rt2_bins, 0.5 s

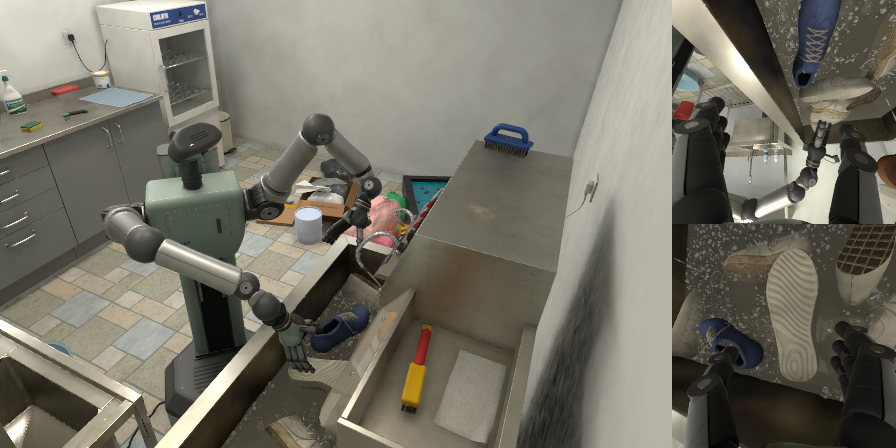R 549 265 242, 2 53 -85, 77 -55 -32, 112, tips 0 -65 147, 23 65 148, 0 65 148, -23 65 148. L 235 471 354, 33 -54 -77, 89 44 7, 126, tips 0 76 145, 23 -74 147, 0 -74 147, -23 -74 146. Camera 1465 24 1298, -79 27 -54, 31 95 1

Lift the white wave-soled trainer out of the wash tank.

0 121 140 55 127 130 127 17 128 117 125 128 133 126 128 133 126 128 133 126 128 128 128 128 128 128 0 128 128 128 128 128 128 128 128 128 128 128 128
